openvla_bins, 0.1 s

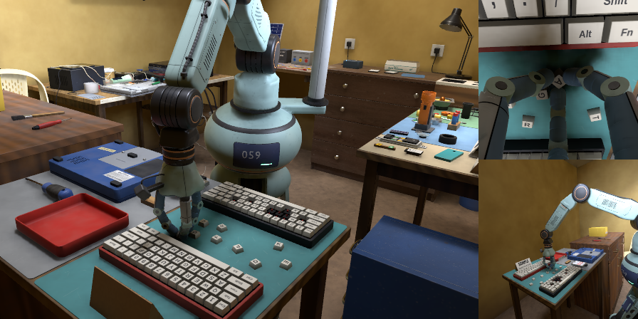R -116 141 803, -2 93 36, -36 -34 87, 13, tips 0 -14 147, 13 7 146, -13 7 147. Base. Camera 1257, 3 -94 -35

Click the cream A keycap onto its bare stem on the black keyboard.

129 124 126 128 128 128 0 128 128 128 128 128 128 127 128 128 128 128 128
